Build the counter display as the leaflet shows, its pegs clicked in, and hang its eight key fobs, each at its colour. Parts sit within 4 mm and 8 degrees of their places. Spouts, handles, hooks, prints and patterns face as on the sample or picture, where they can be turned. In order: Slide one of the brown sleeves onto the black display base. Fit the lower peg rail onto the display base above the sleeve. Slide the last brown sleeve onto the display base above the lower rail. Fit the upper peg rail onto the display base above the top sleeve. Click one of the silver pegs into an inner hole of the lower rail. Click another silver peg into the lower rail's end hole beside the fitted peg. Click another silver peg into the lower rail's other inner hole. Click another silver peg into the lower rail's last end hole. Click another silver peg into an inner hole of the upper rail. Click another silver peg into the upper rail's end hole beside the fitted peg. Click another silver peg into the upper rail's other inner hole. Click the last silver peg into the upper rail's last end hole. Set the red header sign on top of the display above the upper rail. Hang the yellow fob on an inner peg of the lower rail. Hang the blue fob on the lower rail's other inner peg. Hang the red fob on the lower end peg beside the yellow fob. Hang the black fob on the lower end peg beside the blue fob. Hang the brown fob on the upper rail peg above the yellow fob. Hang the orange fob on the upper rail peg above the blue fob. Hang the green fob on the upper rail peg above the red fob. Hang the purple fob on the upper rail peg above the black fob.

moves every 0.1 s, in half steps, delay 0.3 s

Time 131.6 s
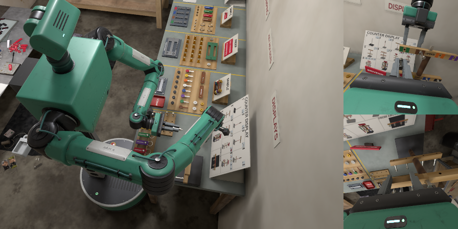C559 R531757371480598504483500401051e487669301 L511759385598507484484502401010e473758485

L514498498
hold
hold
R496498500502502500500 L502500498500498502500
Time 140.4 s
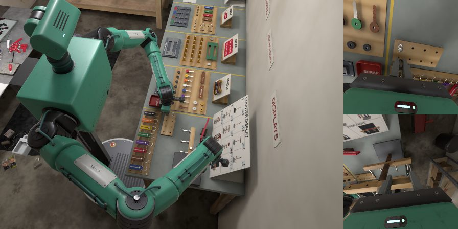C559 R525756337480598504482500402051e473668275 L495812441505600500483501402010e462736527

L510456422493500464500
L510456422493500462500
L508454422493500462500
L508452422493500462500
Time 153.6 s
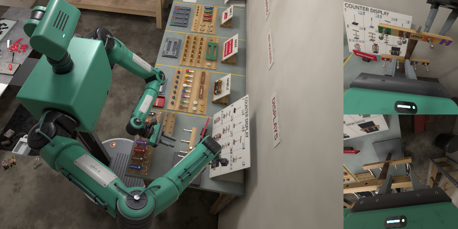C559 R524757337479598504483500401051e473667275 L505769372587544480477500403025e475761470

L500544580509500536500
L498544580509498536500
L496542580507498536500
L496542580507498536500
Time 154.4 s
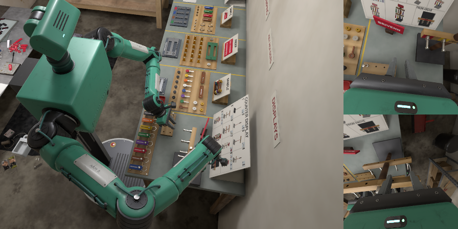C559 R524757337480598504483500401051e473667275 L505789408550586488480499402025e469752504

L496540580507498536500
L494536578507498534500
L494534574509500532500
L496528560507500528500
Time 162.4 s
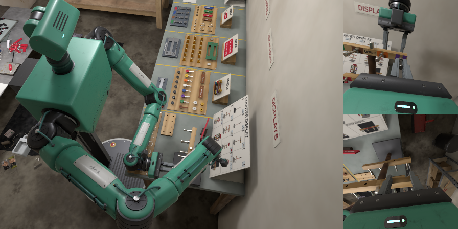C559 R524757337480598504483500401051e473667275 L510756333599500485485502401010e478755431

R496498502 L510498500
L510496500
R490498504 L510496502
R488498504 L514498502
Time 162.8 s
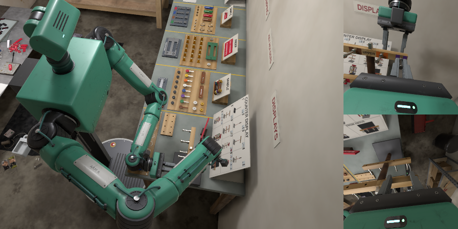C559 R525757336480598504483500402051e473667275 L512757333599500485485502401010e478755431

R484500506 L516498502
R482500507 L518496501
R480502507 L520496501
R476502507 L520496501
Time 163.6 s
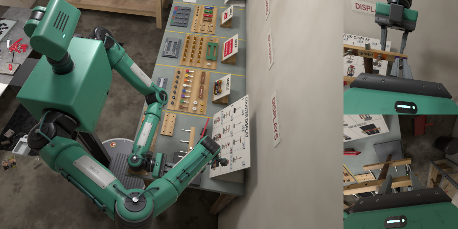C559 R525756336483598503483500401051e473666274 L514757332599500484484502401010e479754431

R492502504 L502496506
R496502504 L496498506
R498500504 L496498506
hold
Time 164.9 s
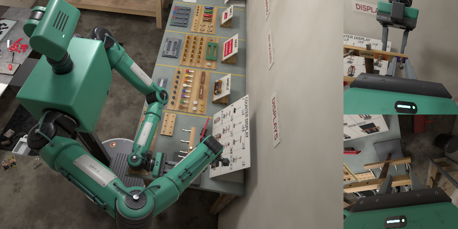C559 R525753336480598504483500401051e473665275 L514756333599500484484502401024e480754431

R426456448500500506500e440478446 L479462533488498516500
R422458446500500506500e434482444 L507448540485498524500
R422460444500500508500e430488444 L523438545483496529500
R422460444500500508500e426492446 L529436547481496531500
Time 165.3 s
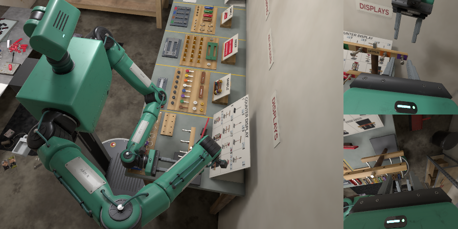C559 R517741329477597504483500402051e464659267 L505754336599504485485499401035e477756432

R422460444500500506500e420494448 L532444549481494531500
R420458444502500506500e419500452 L534456553481492531500
R420458444500500508500e419506456 L536472559483492531500
R420460444500500508500e417510461 L540486565483490531500
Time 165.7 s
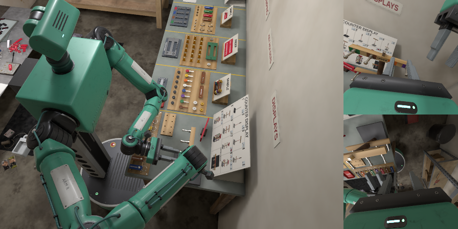C559 R501732316473596505482500402051e448656254 L509742344596524485489483402035e479756438

R420460444500500508500e415514465 L546500571483488531500
R420458444500500508500e411518467 L548512573485488530500
R424460448500500508500 L548516573485486530500
R431464452500500506500 L546516575485484530500
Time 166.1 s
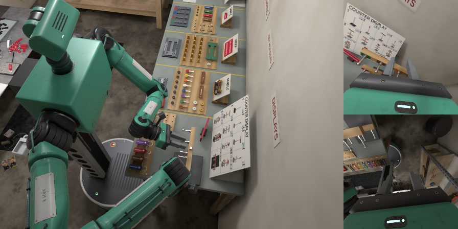C559 R483723304469595506482501402051e428656244 L517735357589544486501468405035e479758443

R449474464500500506500 L546514575485484530500
R467482477 L546516575487484530500
R486490492 L548518575489484528500
L546518575489482528500
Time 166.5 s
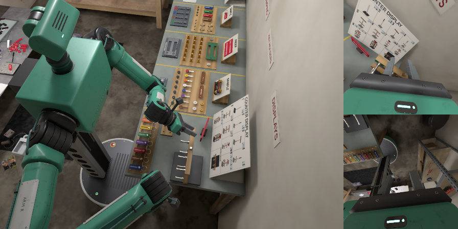C559 R467715292465593507482501402051e409662237 L528738373577563488519459411035e477761452

R498498502 L540526567489480530500
L534536559491480530500e494504498
L528550551493480528500
L521560543493478528500
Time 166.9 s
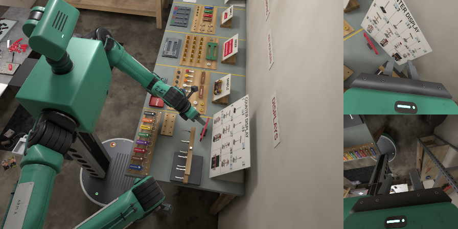C559 R463713289463593507482501402051e404664236 L539743389562578490540458419035e476761457

R498498504 L517572537495478528500
L513582532497478528500
L511584530497476528500e486510486
L511582530497476528500e487508482
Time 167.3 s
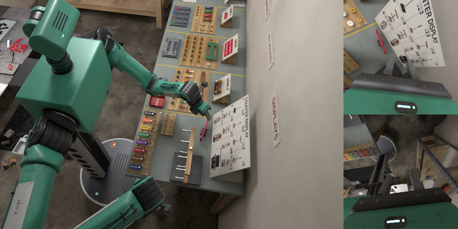C559 R463713288463593507482501402051e404664236 L545753400544590493562464430035e474763458

L511582530499478528500
L511582530501476528500
L509578530501476526500
L509572526503478524500
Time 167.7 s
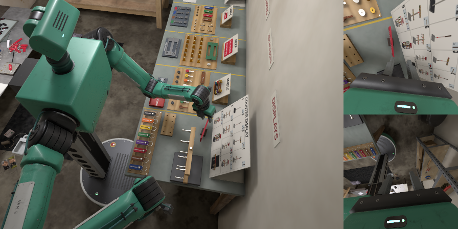C559 R463713288463593507482501402051e404664236 L548772406524597496580479443035e470766456

L507552520503484518500
L504530514500490510500
L500514508500496504500
hold
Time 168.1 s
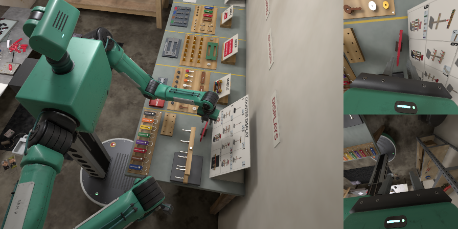C559 R463713288463593507482501402051e404664236 L551790412503600500591497459035e471765454

hold
hold
L498508502
L498524502
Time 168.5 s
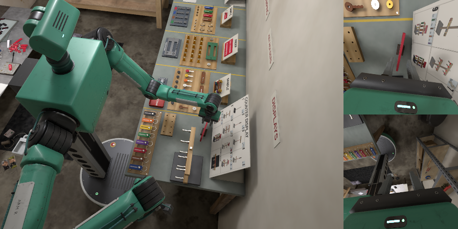C559 R463713288463593507482501402051e404664236 L551795414498600500593502463035e472764453

L496544502
L494558500
L494560502500500498500e484510494
L496550502
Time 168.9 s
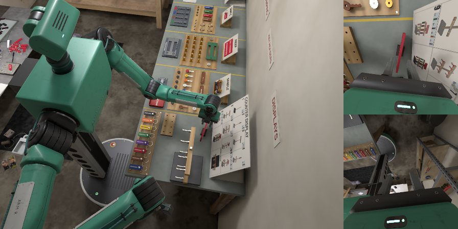C559 R463713288463593507482501402051e404664236 L551799414498600500593502463035e471765453

L498532500
L498516502
L498506502
hold
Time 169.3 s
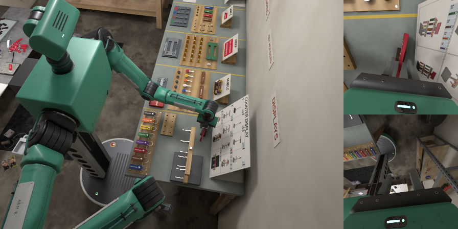C559 R463713288463593507482501402051e404664236 L550811414499600501593502463035e468767453

hold
L500496502500502500466
hold
L498498502
hold
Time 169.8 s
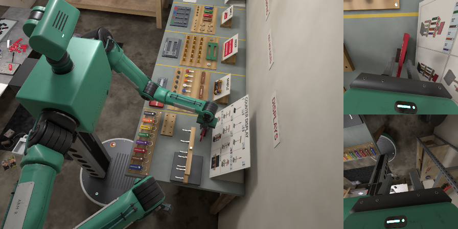C559 R463713288463593507482501402051e404664236 L550813414499600501593501463035e467767453

L498496502
L498482502
L496462502
L490438500500498500500
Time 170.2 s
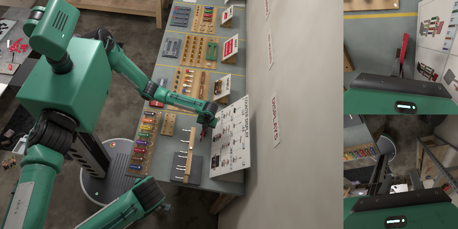C559 R463713288463593507482501402051e404664236 L550812414499600501592501462007e467767453

L478420499
L466410495500496500500
L458410493500494500500e502498504
L460424491e534478563
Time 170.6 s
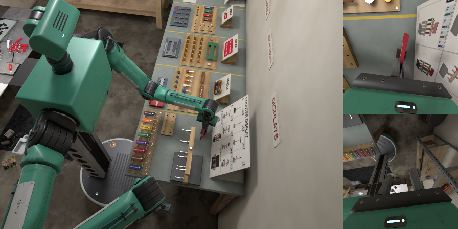C559 R463713288463593507482501402051e404664236 L550805414499600501593501462007e468767453

L464440493498498500500e557458602
L468446501498496502500e557450594
L462436497e560438580
L452420491498496502500e566424576
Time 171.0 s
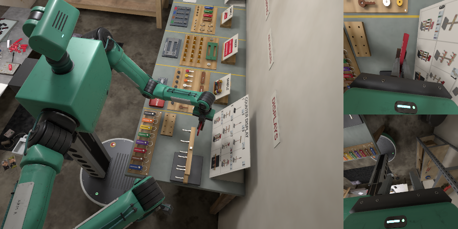C559 R463713288463593507482501402051e404664236 L542786411500600501594500465007e470765459

L448412490498494502500e566416564
L446410490e561414548
L446412488500496502500e555416532
L447418484500494502500e551420516
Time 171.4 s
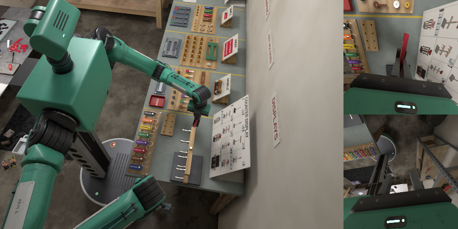C559 R463713289463593507482501402051e404665236 L534772410500600501595500468007e483752479

L449426472500494502500e550422500
L447432458498494502500e552420484
L446440444e551418470
L446448434500496502500e549418454
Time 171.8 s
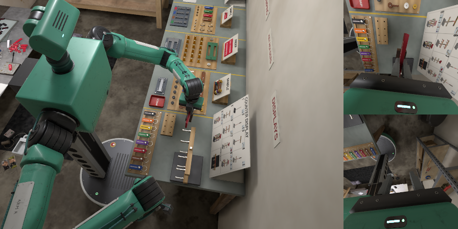C559 R463713288463593507482501402051e404664236 L523753406500600501596500471007e495734486

L446454426500494500500e546412445
L446458424498494500500e542404441
L454462423498496502500e534408435
L470468425498496502500e524418431
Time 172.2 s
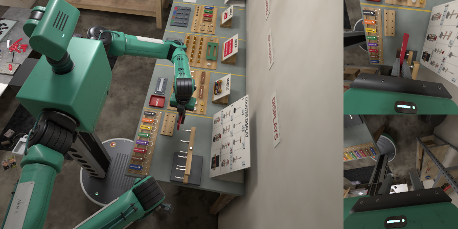C559 R463713288463593507482501402051e404664236 L511740394500600501597501475007e506717480

L492478426498494500500e518420437
L514488430498494500500e510438436
L536496435500494500500e504468442
Re504492502 L550506440
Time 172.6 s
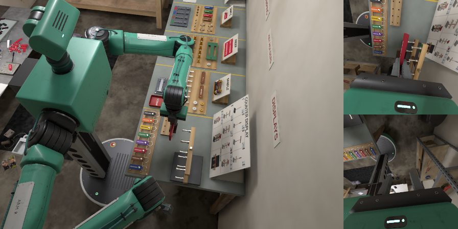C559 R463713288463593507482501402051e404664236 L502732377499600501598501478007e514697466

L547510455498498500500
L533504471498498498500
L518502487498498498500
hold
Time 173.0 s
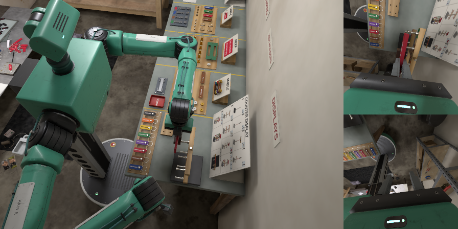C559 R463713288463593507482501402051e404664236 L509731362499600501598501482007e515688453

hold
hold
L510498500
L524500497
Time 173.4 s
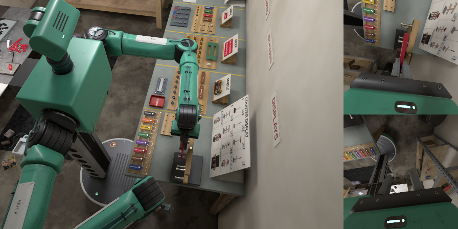C559 R463713288463593507482501402051e404664236 L514732357499600500599501483007e515688449

L536502497
L542504497
L528510497
L508514500
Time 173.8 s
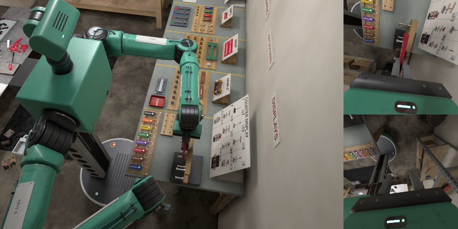C559 R463713288463593507482501402051e404664236 L517733357499600500599501483007e515688449

L498512502
L496508504
hold
hold
